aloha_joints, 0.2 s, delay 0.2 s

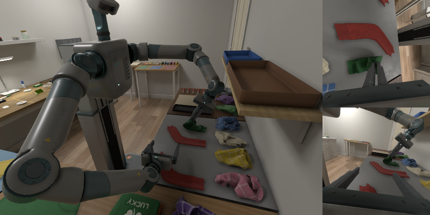R joints 37 65 -80 105 -19 43 -123, 409 -172 832, 0 98 -21, 100 0 0, 127. L joints 89 20 -115 85 -64 79 -35, 522 102 839, -47 1 -88, -88 3 47, 8. Torso joints 724. Camera 591 -769 1377, -27 85 -46, 96 28 -5
[1.548, 0.355, -2.012, 1.488, -1.117, 1.373, -0.612, 0.06, 0.638, 1.137, -1.403, 1.841, -0.324, 0.750, -2.139, 0.99, 0.724]

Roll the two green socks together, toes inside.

[1.494, 0.288, -1.998, 1.266, -0.981, 1.546, -0.752, 0.06, 0.636, 1.136, -1.402, 1.839, -0.324, 0.750, -2.141, 0.99, 0.725]
